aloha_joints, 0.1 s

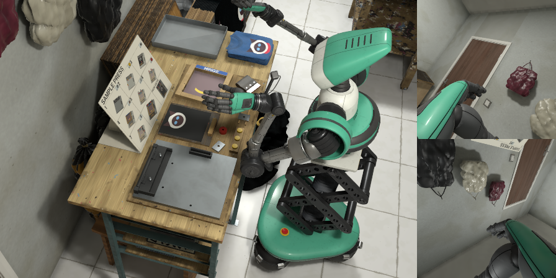R joints 44 52 -11 120 -27 -7 -46, 554 -255 476, 46 -17 87, 49 87 -9, 96, tips 15 -12 123, 21 106 124, 4 106 125, -13 107 122, -28 104 102. L joints 57 14 8 144 -11 -93 67, 450 326 457, 99 -12 -9, -15 -89 -44, 96, tips 15 12 123, 21 -106 124, 4 -106 125, -13 -107 122, -28 -104 102. Torso joints 221. Base. Camera 91 1423 1640, 20 -59 -78, -93 -36 4
[0.992, 0.244, 0.136, 2.516, -0.195, -1.623, 1.162, 1.00, 0.015, 0.012, 0.123, 0.021, -0.106, 0.124, 0.004, -0.106, 0.125, -0.013, -0.107, 0.122, -0.028, -0.104, 0.102, 0.768, 0.909, -0.197, 2.087, -0.468, -0.128, -0.808, 1.00, 0.015, -0.012, 0.123, 0.021, 0.106, 0.124, 0.004, 0.106, 0.125, -0.013, 0.107, 0.122, -0.028, 0.104, 0.102, 0.221, 0.000, 0.000, 0.000]

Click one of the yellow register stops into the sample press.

[0.993, 0.244, 0.136, 2.516, -0.195, -1.625, 1.162, 1.00, 0.015, 0.012, 0.123, 0.021, -0.106, 0.124, 0.004, -0.106, 0.125, -0.013, -0.107, 0.122, -0.028, -0.104, 0.102, 0.779, 0.893, -0.176, 2.095, -0.154, -0.242, -0.682, 1.00, 0.015, -0.012, 0.123, 0.021, 0.106, 0.124, 0.004, 0.106, 0.125, -0.013, 0.107, 0.122, -0.028, 0.104, 0.102, 0.221, 0.000, 0.000, 0.000]
